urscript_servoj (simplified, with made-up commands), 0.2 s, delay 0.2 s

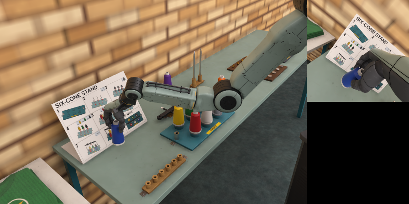R joints -62 31 71 -23 -70 38, 464 586 965, 3 1 -100, 90 43 3, 38, tips 20 27 148, 31 84 150, 8 84 150, -13 49 71. Torso joints 774. Base. Camera -510 750 1667, 81 -29 -52, -37 -93 -7
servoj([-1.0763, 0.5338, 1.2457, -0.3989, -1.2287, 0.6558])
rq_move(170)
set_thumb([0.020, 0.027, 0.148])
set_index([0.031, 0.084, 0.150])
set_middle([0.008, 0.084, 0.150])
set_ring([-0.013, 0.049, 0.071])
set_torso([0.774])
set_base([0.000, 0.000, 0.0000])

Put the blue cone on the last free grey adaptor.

servoj([-1.0116, 0.4545, 1.6160, -0.3236, -1.4758, 0.4723])
rq_move(202)
set_thumb([0.021, 0.042, 0.145])
set_index([0.030, 0.077, 0.148])
set_middle([0.008, 0.077, 0.148])
set_ring([-0.013, 0.050, 0.068])
set_base([0.000, 0.000, -0.0004])
